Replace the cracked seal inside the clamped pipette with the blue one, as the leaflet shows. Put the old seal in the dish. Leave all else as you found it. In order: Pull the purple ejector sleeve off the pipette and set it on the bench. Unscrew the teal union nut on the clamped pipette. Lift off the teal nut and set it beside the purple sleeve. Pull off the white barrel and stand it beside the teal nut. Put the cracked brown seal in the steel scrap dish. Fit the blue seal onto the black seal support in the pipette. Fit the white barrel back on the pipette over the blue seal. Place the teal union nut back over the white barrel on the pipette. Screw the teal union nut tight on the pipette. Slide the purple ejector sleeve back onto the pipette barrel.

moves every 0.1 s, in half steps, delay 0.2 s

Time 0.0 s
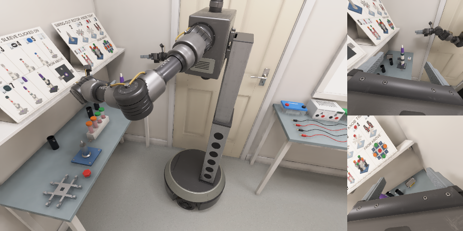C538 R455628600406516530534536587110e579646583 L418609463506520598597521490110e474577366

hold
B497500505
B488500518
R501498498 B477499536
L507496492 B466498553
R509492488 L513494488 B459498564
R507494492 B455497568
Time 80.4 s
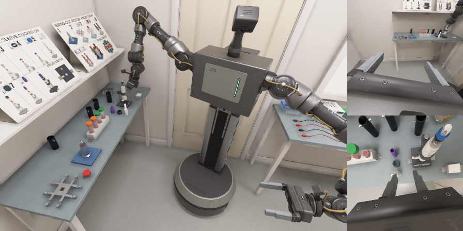C538 R430677527457590503507500600041e458558557 L585652328406520528532521592110e692621360

R512524470500488500500
R506510485
hold
hold
hold
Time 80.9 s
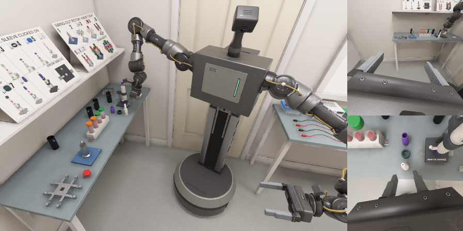C538 R433683520457590499499500600041e453567557 L585652328406520528532521592110e692621360

hold
R489520500
R481540499
R474554500
R471554502
R474550500
R481540499
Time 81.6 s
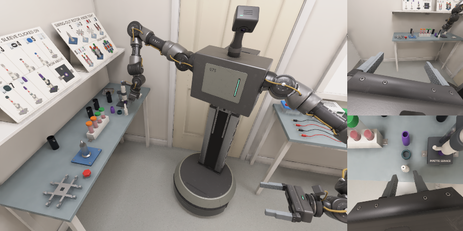C538 R429691520458591499499500600041e451576558 L585652328406520528532521592110e692621360

R486528499
R489520500
hold
hold
hold
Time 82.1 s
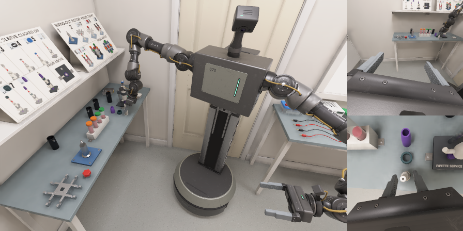C538 R424699520458591499499500600041e449583558 L585652328406520528532521592110e692621360

R500500500500500500460
hold
R500500500
hold
hold
hold
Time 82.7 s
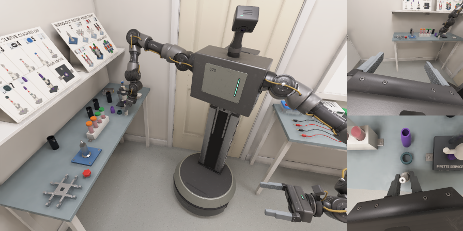C538 R424699520458591499499500600023e449583558 L585652328406520528532521592110e692621360

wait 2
R500484500
R501464503
R499440508500504500500
R498424516500506500500
R497410529500508500500
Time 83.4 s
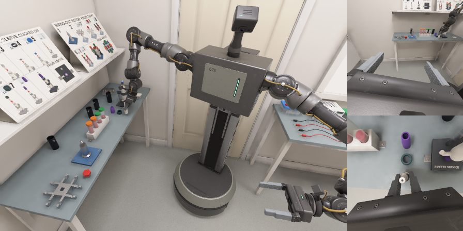C538 R424693521457591500500500600022e450577558 L585652328406520528532521592110e692621360

R496406542501510498500
R497404551501512498500
R499406556500514500500
R500406560500516500500
R501408563500516500500
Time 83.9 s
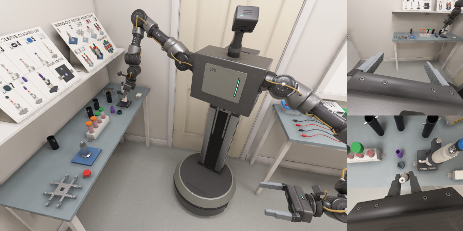C538 R424670531458591504509500600022e463551558 L585652328406520528532521592110e692621360

R501412563500516500500
R502418561500518500500
R499426556500518500500
R499440547500514500500
R497458535500510500500
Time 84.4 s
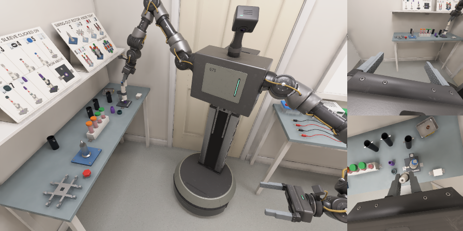C538 R424646548459591510525500597022e482532558 L585652328406520528532521592110e692621360

R496472526500508500500
R497488514
hold
hold
hold
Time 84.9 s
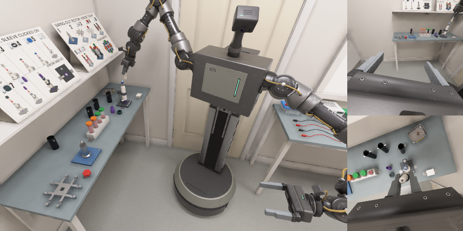C538 R423641552460591512529500596022e488529558 L585652328406520528532521592110e692621360

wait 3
R492504503503500508500
R483510504506500517500
R481514505507500525500
R483514506507500525500e483518510
R487514506506500517500e483518506
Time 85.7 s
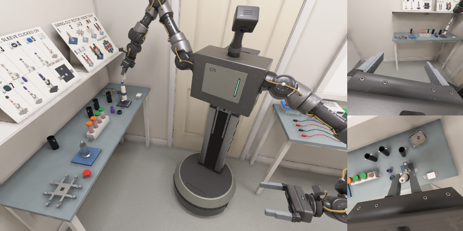C538 R420643553451586515529500596022e486531560 L585652328406520528532521592110e692621360

R490516503503500510500e484518507
R496520500e486518509
R500518500e486516507
R500514500e490512504
R500508500e495508502
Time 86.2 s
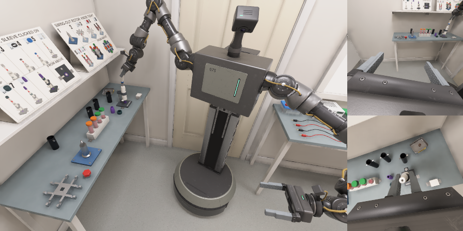C538 R418647554443581517529500596022e482535562 L585652328406520528532521592110e692621360

R497502501e496504499
R496500500501500498500e496502499
R493502501497500490500
R492502503495500481500
R492502503492500477500
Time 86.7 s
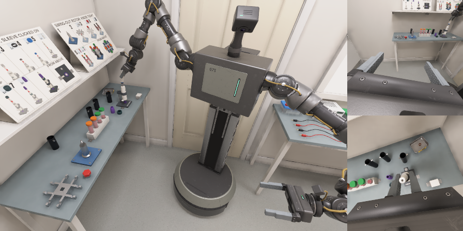C538 R418648554446582517529500596022e481536562 L585652328406520528532521592110e692621360

R495502502494500478500
R497506501495500485500
R500508500497500492500
R500508500
hold
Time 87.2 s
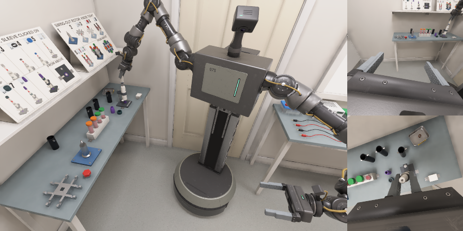C538 R416649554458590513529500596022e479536560 L585652328406520528532521592110e692621360

hold
hold
R500502500
R500498500
hold
hold
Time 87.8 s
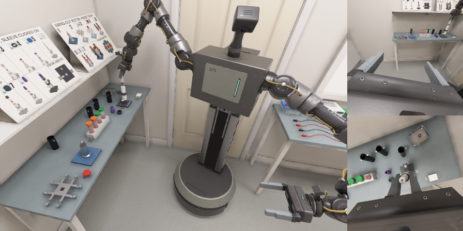C538 R416649554459590512529500596022e479536560 L585652328406520528532521592110e692621360

R502508501
R502516501
R500514500
R500506500
hold
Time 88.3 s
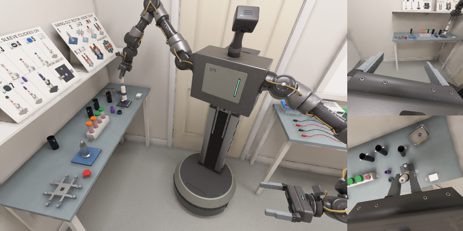C538 R416651554459590512529500596022e478537560 L585652328406520528532521592110e692621360

hold
hold
hold
R497508501
R497516501
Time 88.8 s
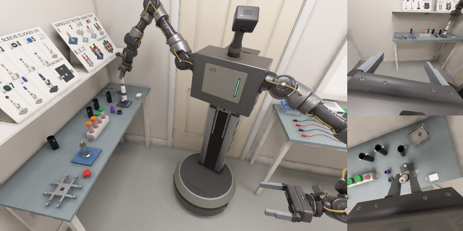C538 R417651554459590512529500596022e478537560 L585652328406520528532521592110e692621360

R500514500
hold
hold
hold
hold
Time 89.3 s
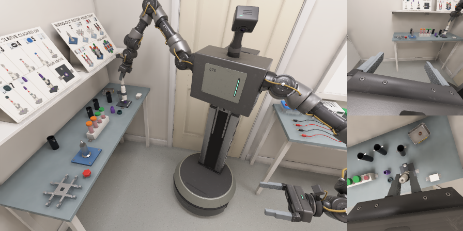C538 R416653554459590512529500596022e477538561 L585652328406520528532521592110e692621360

R500508500
R500514500
R500516500
R499514502
R500510500
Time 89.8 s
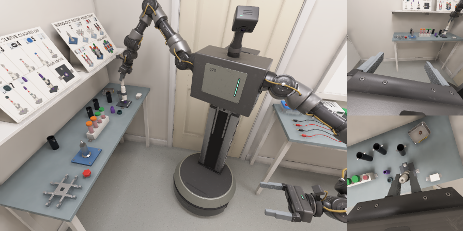C538 R416655554459590512529500596022e476540561 L585652328406520528532521592110e692621360

R500504500
hold
hold
R500502500500500500528
hold
hold
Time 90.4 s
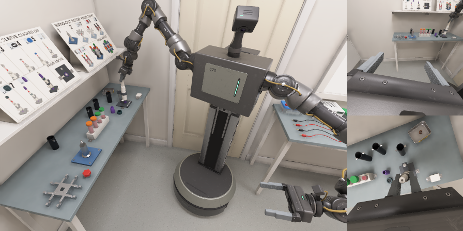C538 R416657554459590512529500596026e475541561 L585652328406520528532521592110e692621360

hold
R503496499
R510482496500498500500
R522472494500494500500
R530480488500492500500
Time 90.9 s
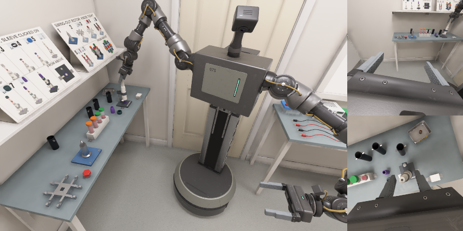C538 R417656554459590512529500596050e476540561 L585652328406520528532521592110e692621360

R536502484500492500500
R533536477501490498500
R530566469501488498500
R520590461500486500500
R508600454500484500500
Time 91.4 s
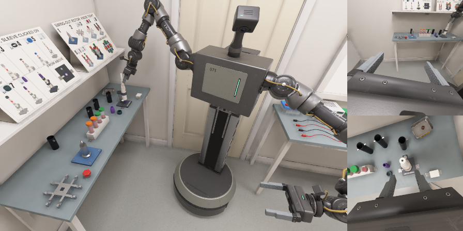C538 R425659549458590509521500598050e477541563 L585652328406520528532521592110e692621360

R497602447500484500500
R489600442500486500500
R478594437498488499500
R473588438500488500500
R474576440500490500500
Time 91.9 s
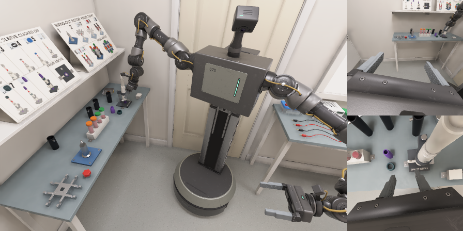C538 R424685535458591503508500600050e459566564 L585652328406520528532521592110e692621360

R479562449500492500500
R487544463
R495530474500496500500
R497514486
hold
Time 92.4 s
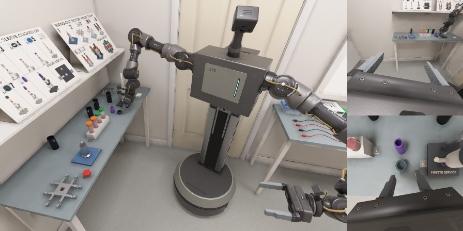C538 R420700523458591501502500600050e451584561 L585652328406520528532521592110e692621360

R500500500
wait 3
R485512500
R470526501
R465532501
R470528501
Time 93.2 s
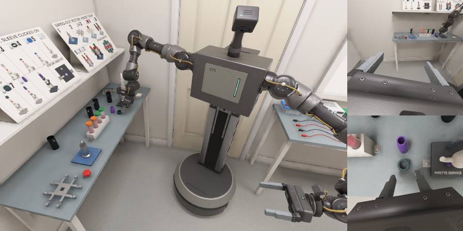C538 R418702523458591500501500600050e450588560 L585652328406520528532521592110e692621360

R476520501
R485514500
R492506499
hold
hold
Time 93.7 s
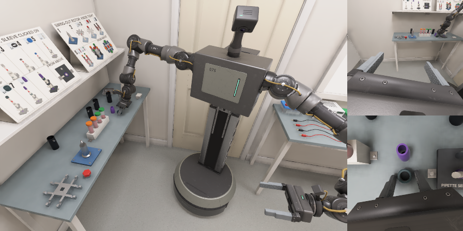C538 R411708523458591501501500600050e449593559 L585652328406520528532521592110e692621360

R500500500500500500460
R500500500500500500460
R500500500500500500460
R502500501500500500460
R502500501500500500490
R500500500500500500490
